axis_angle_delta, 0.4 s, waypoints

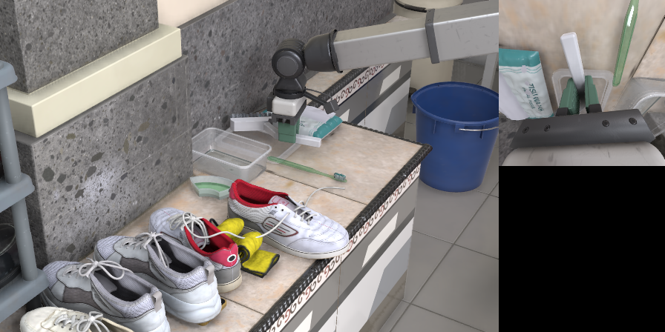R 228 -824 496, 0 0 -100, 97 24 0, 13. Camera 1646 -22 1394, -72 -46 -52, -54 84 0

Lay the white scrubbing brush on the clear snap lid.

position: -0.1 -0.2 -0.8; rotation: -0.71 -0.03 0.70 0.1; gripper: 0.0
